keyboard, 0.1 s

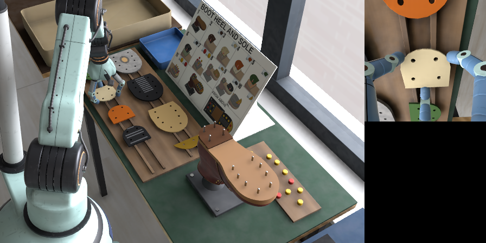R -265 1121 1228, 0 100 1, -100 0 5, 73, tips 0 -44 146, 39 22 147, -39 22 147. Base. Camera 1947, 0 72 70, 100 -1 0

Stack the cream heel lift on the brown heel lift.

> d3 r17 s4 e2 x15
